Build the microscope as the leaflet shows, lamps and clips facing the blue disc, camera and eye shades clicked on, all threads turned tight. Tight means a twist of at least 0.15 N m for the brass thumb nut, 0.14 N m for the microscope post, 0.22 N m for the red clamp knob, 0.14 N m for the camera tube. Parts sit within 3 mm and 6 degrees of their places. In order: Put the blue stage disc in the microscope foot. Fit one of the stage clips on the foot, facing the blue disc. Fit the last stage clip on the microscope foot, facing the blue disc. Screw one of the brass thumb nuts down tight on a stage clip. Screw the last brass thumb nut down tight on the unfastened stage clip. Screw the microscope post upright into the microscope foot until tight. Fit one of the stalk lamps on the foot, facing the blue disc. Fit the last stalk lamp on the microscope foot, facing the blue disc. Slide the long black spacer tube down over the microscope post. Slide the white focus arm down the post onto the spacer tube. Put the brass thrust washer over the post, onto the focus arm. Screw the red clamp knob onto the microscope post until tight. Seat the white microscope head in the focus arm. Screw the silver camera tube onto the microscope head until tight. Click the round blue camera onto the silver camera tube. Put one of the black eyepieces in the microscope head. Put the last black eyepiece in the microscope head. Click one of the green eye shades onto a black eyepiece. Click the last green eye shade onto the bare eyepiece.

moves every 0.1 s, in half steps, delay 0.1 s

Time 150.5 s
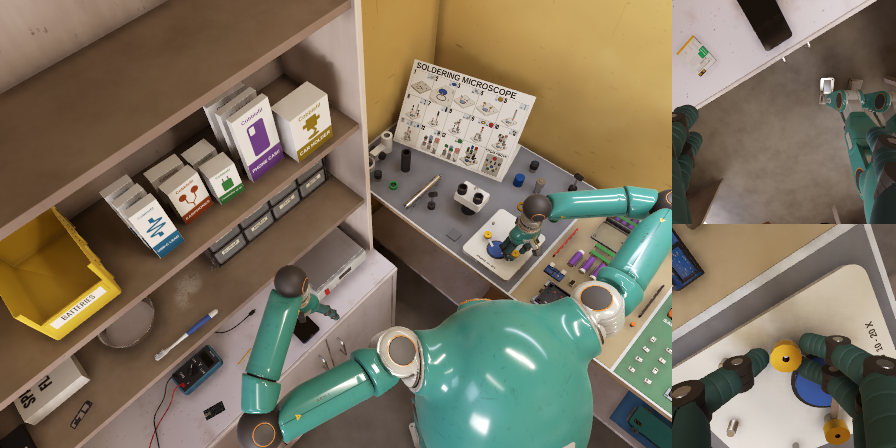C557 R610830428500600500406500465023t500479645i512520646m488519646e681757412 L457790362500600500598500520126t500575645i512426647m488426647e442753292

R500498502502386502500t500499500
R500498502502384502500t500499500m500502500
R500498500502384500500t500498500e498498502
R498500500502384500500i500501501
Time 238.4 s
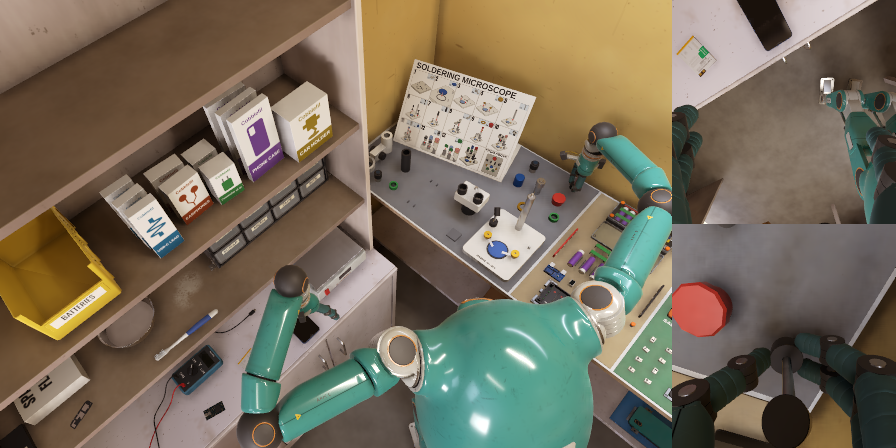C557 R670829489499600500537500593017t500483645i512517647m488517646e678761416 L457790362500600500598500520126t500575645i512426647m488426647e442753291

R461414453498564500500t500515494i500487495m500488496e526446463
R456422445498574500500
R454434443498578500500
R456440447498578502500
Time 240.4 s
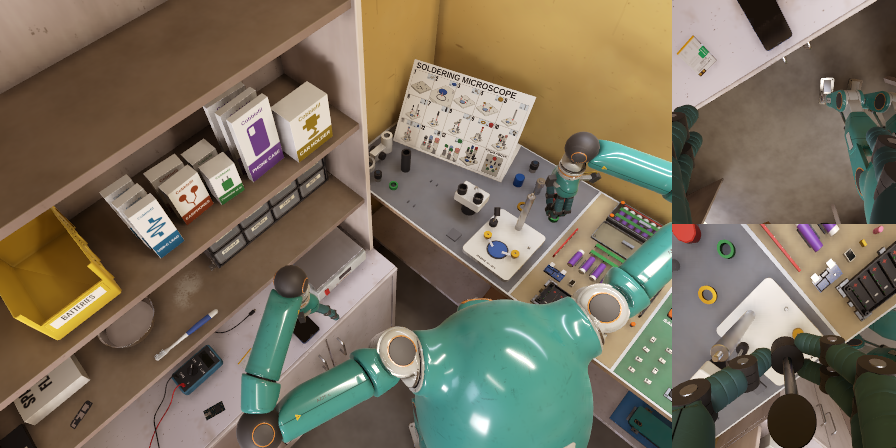C557 R624783434500600501502501400016t500484645i512516646m488517646e687736397 L457790362500600500598500520126t500575645i512426647m488426647e442753291

R496622496498532500500e508522505
R500624500e503522510
R500620498e500524514
R500610498
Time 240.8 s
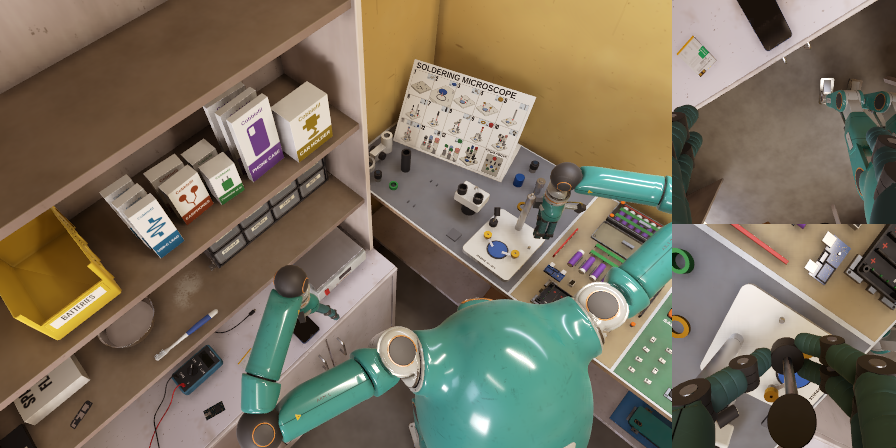C557 R623809433500600500483500401016t500484645i512516646m488517646e688741398 L457790362500600500598500520126t500575645i512426647m488426647e442753291

R500584500
R500554500
R500526500
hold
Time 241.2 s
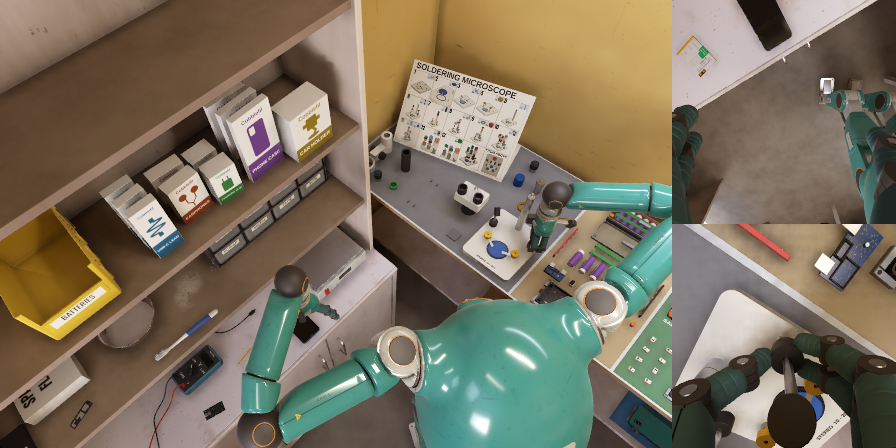C557 R623825433500600500483500401016t500484645i512516646m488517646e687746402 L457790362500600500598500520126t500575645i512426647m488426647e442753291

hold
hold
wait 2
R500500504496502500500
R497502506494506497500
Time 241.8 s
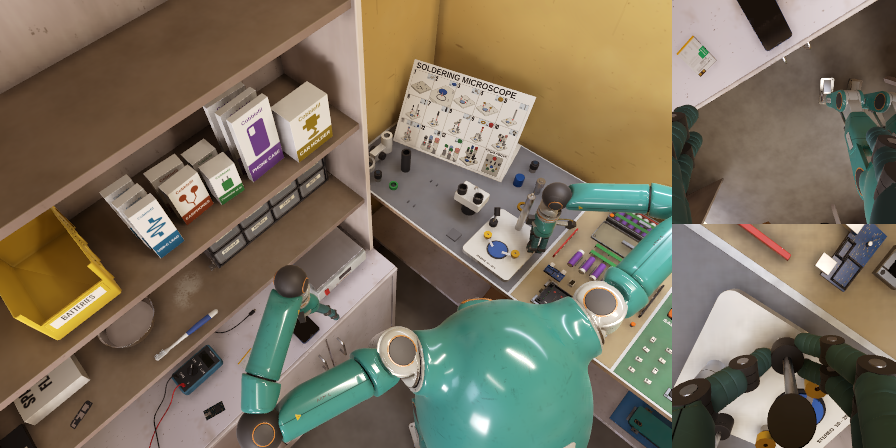C557 R623826433500600500483500401016t500484645i512516646m488517646e687746402 L457790362500600500598500520126t500575645i512426647m488426647e442753291

R497504508492506495500
R499504508492506495500
R500506504
R500508502
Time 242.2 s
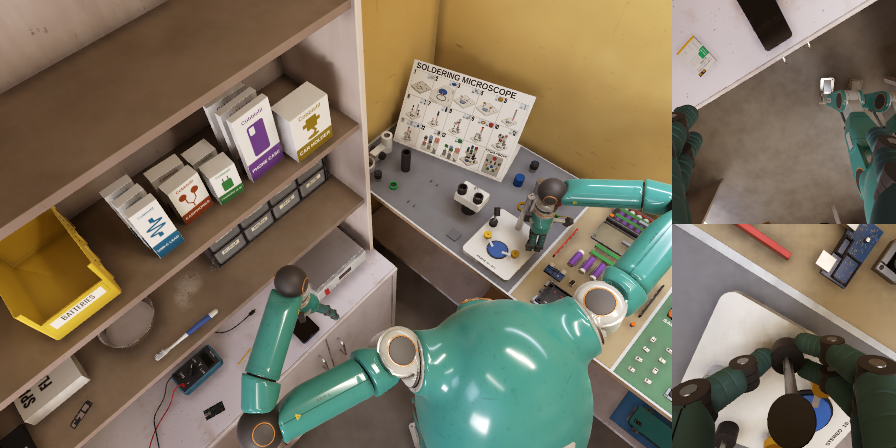C557 R623827434503600494479495402016t500484645i512516646m488517646e685747406 L457790362500600500598500520126t500575645i512426647m488426647e442753291

R500508500
R500506500
R500506500
R500508500
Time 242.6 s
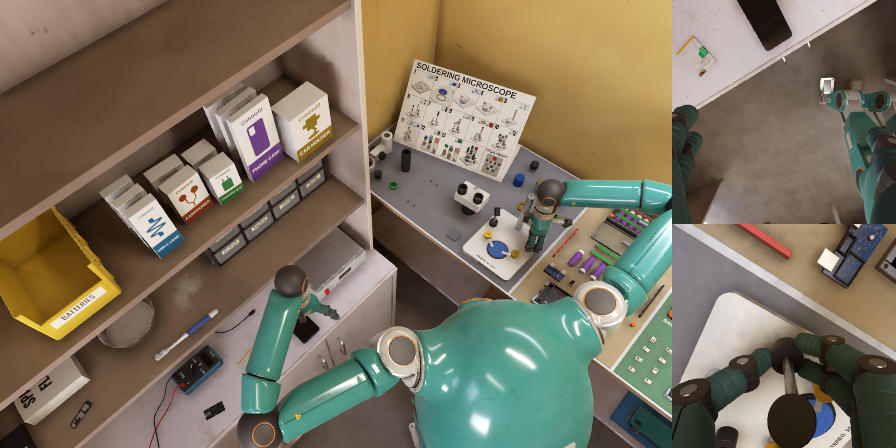C557 R623828435503600494479495402016t500484645i512516646m488517646e684747406 L457790362500600500598500520126t500575645i512426647m488426647e442753291

R500510500
R500510500
R500510500
R500512500
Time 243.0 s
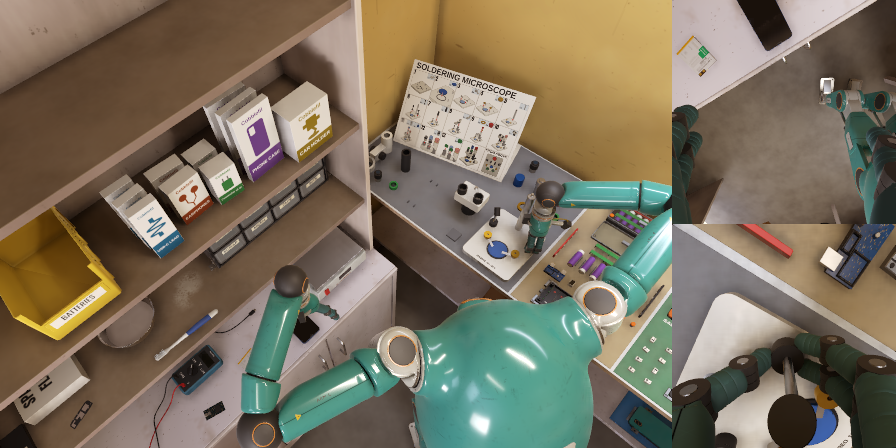C557 R623830435503600494479495402016t500484645i512516646m488517646e684748407 L457790362500600500598500520126t500575645i512426647m488426647e442753291

R500512500
R500510500
hold
hold
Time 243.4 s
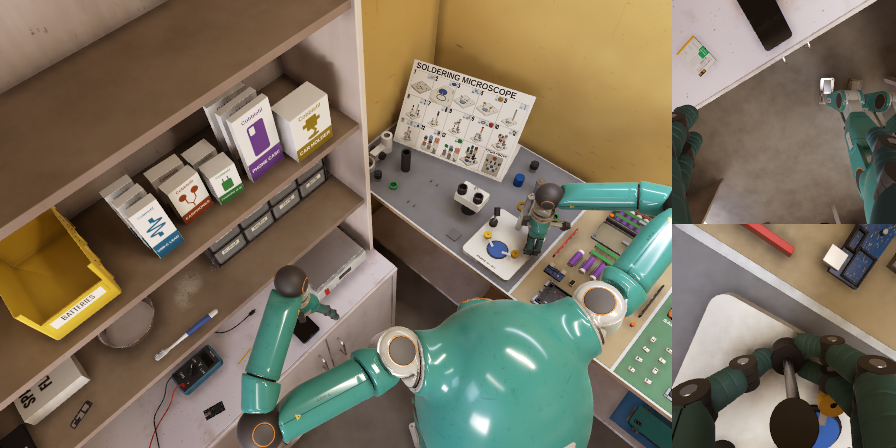C557 R623832435503600495479495402016t500484645i512516646m488517646e684749407 L457790362500600500598500520126t500575645i512426647m488426647e442753291

Rt500511496i500490496m500491497
R500502500t500504499i500497499m500497499
R500500500t500499500i500501500m500501500
Rt500498500i500502500m500502500
Rt500497500i500503500m500503500
R500498500t500496500i500504500m500504500
R500478500
R500454500t500497500i500503500
R500422500
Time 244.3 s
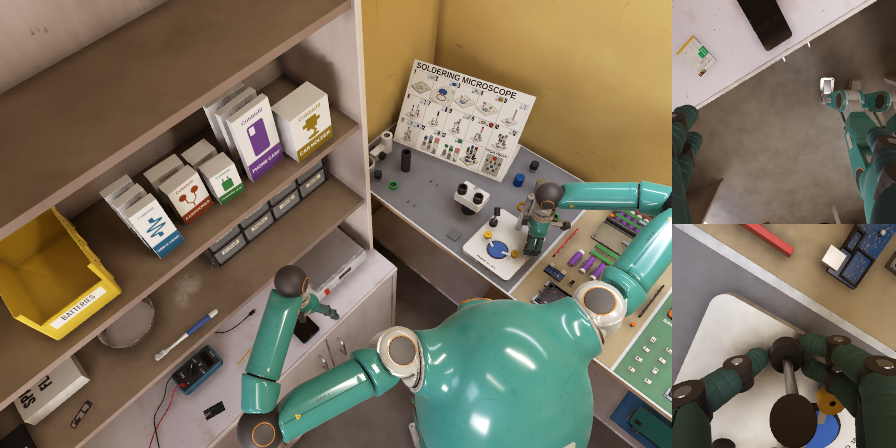C557 R623831435503600494479495402026t500478645i512521647m488522646e684748407 L457790362500600500598500520126t500575645i512426647m488426647e442753291

R500396500
R500380502t500499500e502460478
R503380506
R512392517
